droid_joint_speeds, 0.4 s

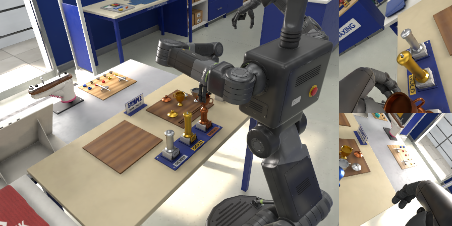R joints 74 57 -38 74 90 -92 -31, 520 -398 376, 1 0 -100, 71 71 0, 69, tips 15 5 124, 23 89 126, 7 88 126, -10 40 66, -21 39 60. L joints 95 9 -107 95 112 -106 -151, 336 61 192, -1 0 -100, 56 -83 -1, 51, tips 16 -13 124, 24 -78 125, 6 -78 125, -10 -42 56, -22 -42 51. Torso joints 388. Base. Camera -517 865 926, 67 -47 -58, -60 -80 -6

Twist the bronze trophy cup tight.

[0.00, 0.00, 0.00, 0.01, 0.00, 0.00, 0.00, 0.28, 0.000, 0.000, 0.000, 0.000, 0.000, 0.000, 0.000, 0.000, 0.000, 0.000, 0.000, 0.000, 0.000, 0.000, 0.000, 0.00, 0.38, 0.07, -0.17, 0.67, 0.49, 1.31, 0.30, 0.001, 0.019, 0.000, -0.002, -0.026, 0.000, 0.000, -0.021, 0.000, 0.000, 0.001, 0.016, -0.002, 0.000, 0.006, 0.002, 0.000, 0.000, 0.000]
